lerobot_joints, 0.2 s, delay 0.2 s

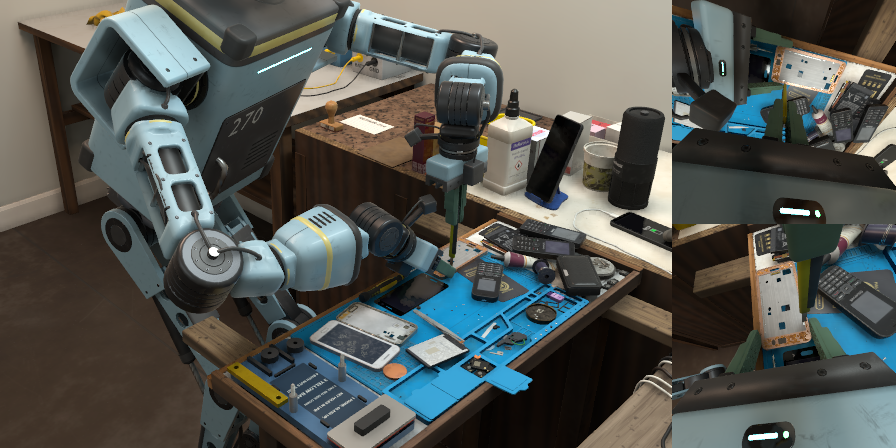R joints 77 33 -79 106 -120 38 -7, 459 27 780, 20 75 -64, 97 -26 0, 67. L joints 107 16 -83 93 79 -96 61, 492 31 886, 1 3 -100, 26 96 3, 6. Torso joints 398. Base. Camera 945 -1145 1535, -45 76 -47, 86 51 0
{"right_j1.pos": 76.7, "right_j2.pos": 33.0, "right_j3.pos": -78.6, "right_j4.pos": 106.3, "right_j5.pos": -119.6, "right_j6.pos": 37.6, "right_j7.pos": -7.4, "right_grip.pos": 61, "left_j1.pos": 106.9, "left_j2.pos": 16.2, "left_j3.pos": -82.8, "left_j4.pos": 93.4, "left_j5.pos": 79.0, "left_j6.pos": -96.0, "left_j7.pos": 60.7, "left_grip.pos": 5, "t1.pos": 398.2, "forward.pos": 0.0, "left.pos": 0.0, "turn_left.pos": 0.0}

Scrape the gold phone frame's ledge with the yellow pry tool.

{"right_j1.pos": 77.0, "right_j2.pos": 32.8, "right_j3.pos": -78.7, "right_j4.pos": 106.0, "right_j5.pos": -119.3, "right_j6.pos": 37.9, "right_j7.pos": -7.6, "right_grip.pos": 52, "left_j1.pos": 105.7, "left_j2.pos": 15.8, "left_j3.pos": -82.4, "left_j4.pos": 93.1, "left_j5.pos": 78.9, "left_j6.pos": -94.9, "left_j7.pos": 60.6, "left_grip.pos": 0, "t1.pos": 397.9, "forward.pos": 0.0, "left.pos": 0.0, "turn_left.pos": 0.0}
